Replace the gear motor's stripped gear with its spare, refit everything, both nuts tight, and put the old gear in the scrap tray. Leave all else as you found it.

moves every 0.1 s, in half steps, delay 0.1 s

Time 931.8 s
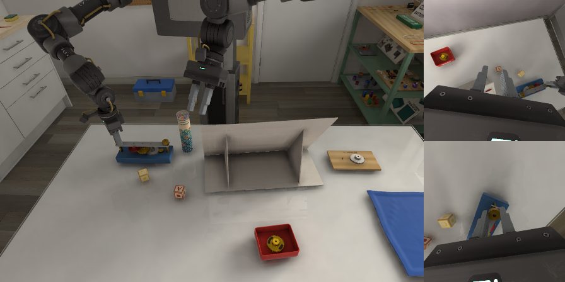C541 R401671453500600500455500589025e359574486 L486606406469581450415500553029e560528419

R502500499500612500500
R502500499500606500500
R502500499500582500500e500508504
R502500499500556500500e501492495
R502500499500542500500e502488492
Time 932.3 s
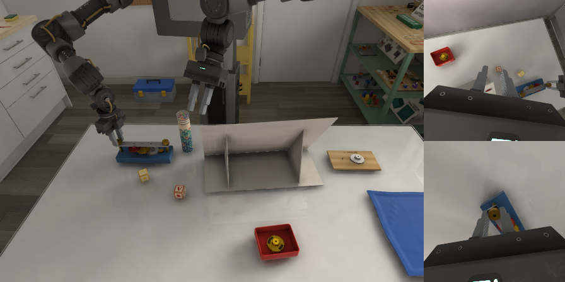C541 R401671453500600500543500590025e359579488 L486606406469581450415500553029e560528419

R502500499500538500500
R502500499500538500500
R502500499500538500500
R502500499500540500500e502502499
R502500499500540500500
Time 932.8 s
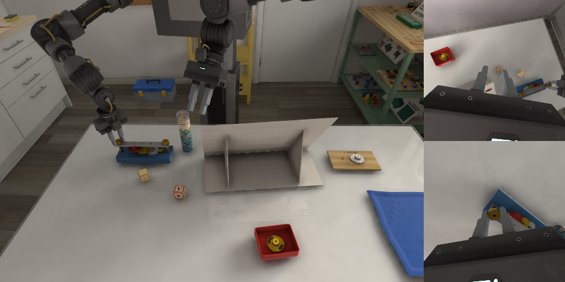C541 R401671453500600500572500570025e359578488 L486606406469581450415500553029e560528419

R502500499500530500500
R502500499500520500500
R502500499500516500500
R500500500500496500500
hold
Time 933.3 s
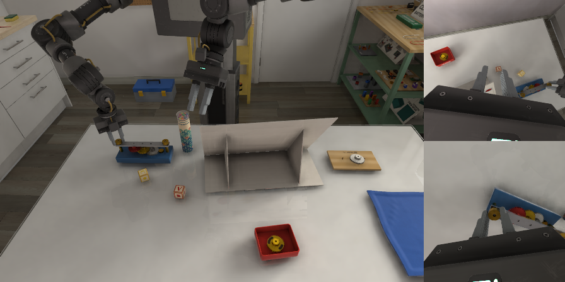C541 R401671453500600500586500551025e359578488 L486606406469581450415500553029e560528419

hold
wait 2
R500500500500498500515
R500500500500498500509
hold
hold
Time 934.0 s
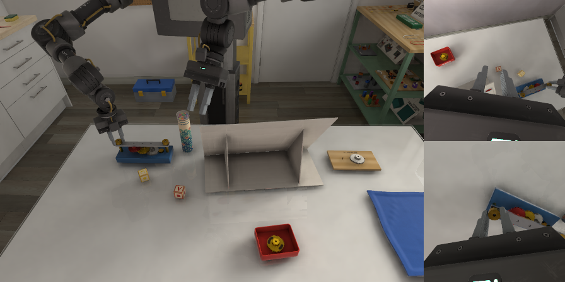C541 R401671453500600500584500555029e359578488 L487606406469581450415500553029e560528419

R500494500
R500482500e497482495
R500464500498494501500e492462491
R501440502494482501500e486432487
R501424502489462504526e482424492
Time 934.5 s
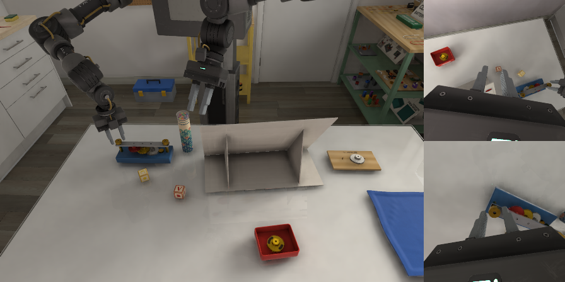C541 R401667453500600500583500556034e358575487 L486606406469581450415500553029e560528419

R499426503481436511500e480436502
R499436503477416516500e483456510
R499448503475408521500e485466511
R500456500476408526500e491466505
R501462502477410532500e499460494
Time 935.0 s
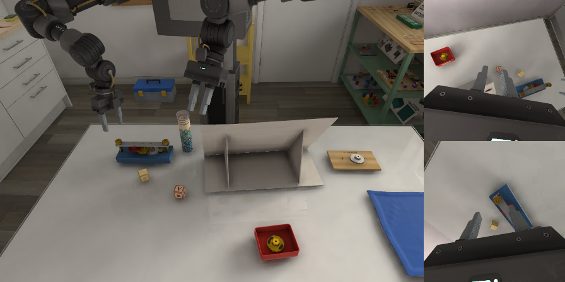C541 R401650453495598481538519591060e353560488 L486606406469581450415500553029e560528419

R501464502479412535500e503468494
R501464502480414541500e509480488
R501466502483422542500e515474478
R501470502485432538500e521468476
R500478500488448532500e522474478
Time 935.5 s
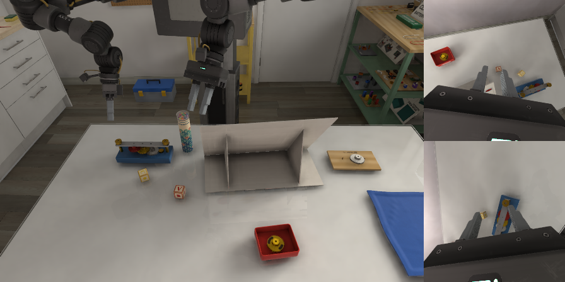C541 R402641454488589457456534583060e354552486 L486606406469581450415500553029e560528419

R500486500492466523500e519480477
R500490500496482514500e520478479
R500496500499492505500
hold
hold
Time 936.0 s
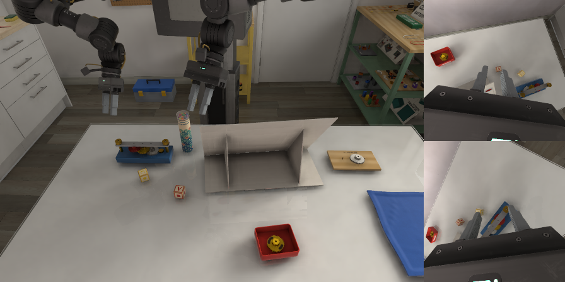C541 R402637454486584447429528564060e358547481 L487606406469581450415500553029e560528419

hold
hold
hold
hold
R501500502
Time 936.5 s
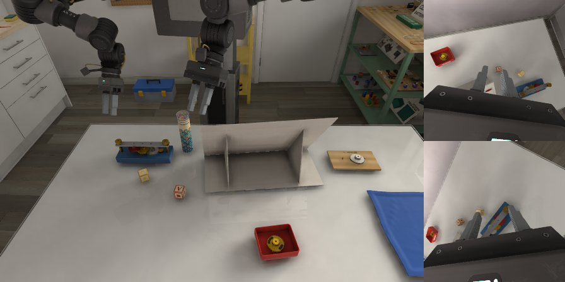C541 R402637454486584448429529564060e358547481 L486606406469581450415500553029e560528419

hold
hold
hold
hold
hold
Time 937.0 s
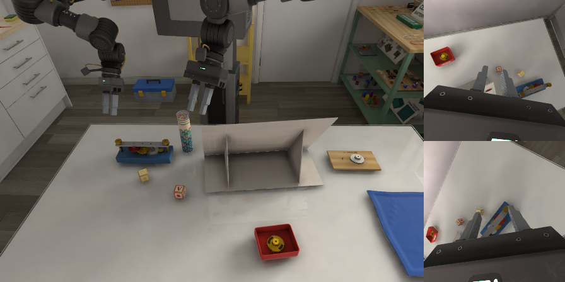C541 R402637454486584448429529564060e358547481 L486606406469581450415500553029e560528419

done
